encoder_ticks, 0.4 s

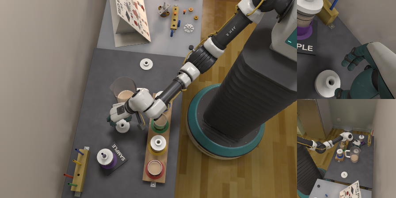R joints 32 16 58 -10 -63 43, 577 -450 87, 0 0 -100, 69 -72 -1, 44, tips 14 17 124, 24 77 126, 6 76 126, -10 40 66, -21 39 60. Torso joints 444. Base. Camera 791 -155 1275, -30 -20 -93, -56 83 0
2409,2235,2712,1930,1335,2541,44,14,17,124,24,77,126,6,76,126,-10,40,66,-21,39,60,444,0,0,2048

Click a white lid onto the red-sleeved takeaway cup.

2415,2226,2643,1908,1400,2561,44,15,17,124,24,77,126,6,76,126,-10,41,66,-21,39,60,444,0,0,2048
